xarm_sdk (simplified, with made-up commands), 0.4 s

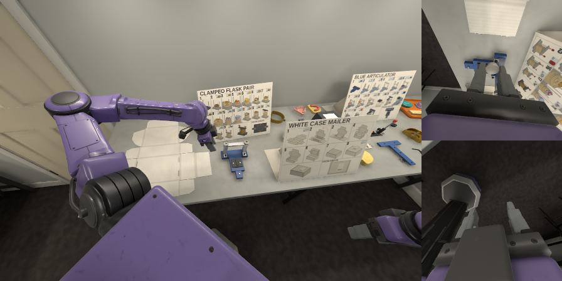R 410 -298 184, 0 0 -100, 47 -88 0, 63. L 420 266 150, 19 -24 -95, 79 61 1, 26. Base. Head 37 52. Camera 110 45 673, 50 37 -79, 60 -80 0
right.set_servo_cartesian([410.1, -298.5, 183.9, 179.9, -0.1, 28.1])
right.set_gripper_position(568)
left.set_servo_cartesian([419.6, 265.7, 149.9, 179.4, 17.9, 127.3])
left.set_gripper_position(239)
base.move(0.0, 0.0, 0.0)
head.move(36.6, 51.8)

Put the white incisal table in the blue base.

right.set_servo_cartesian([410.5, -298.8, 183.6, 180.0, -0.2, 28.1])
left.set_servo_cartesian([420.5, 148.4, 123.5, 180.0, 18.1, 110.2])
left.set_gripper_position(3)
